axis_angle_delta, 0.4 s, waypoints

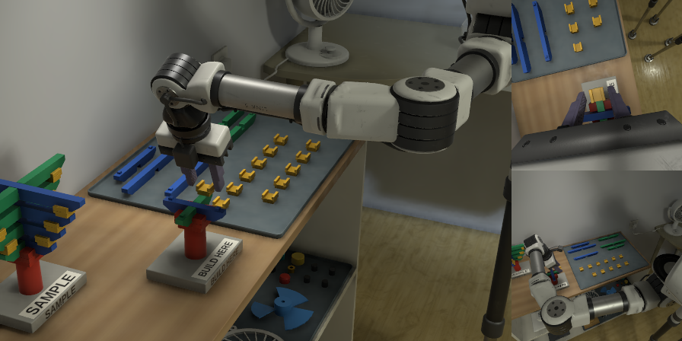R 737 114 143, -14 -35 -93, -92 38 -1, 40. Base. Camera 647 1374 814, 0 -89 -46, -100 -1 1

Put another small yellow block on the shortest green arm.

position: -1.0 -5.0 1.0; rotation: -0.11 -0.09 0.99 0.4
base: 0.0 0.0 0.0
